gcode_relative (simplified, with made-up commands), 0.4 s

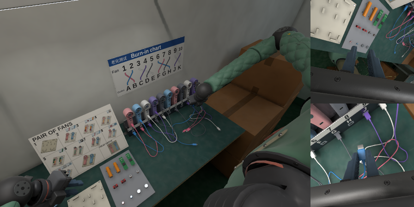R 632 -255 140, 43 -18 -88, -37 -93 1, 15. L 486 513 255, 14 -48 -87, 24 -83 50, 24. Base. Camera 122 372 842, 64 -40 -66, -57 -82 -5

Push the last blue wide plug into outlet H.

T1 G91 G1 X49.7 Y-13.0 Z-62.2 A-0.1 B0.1 C16.9 S0.0
T2 G91 G1 X0.2 Y0.0 Z-0.1
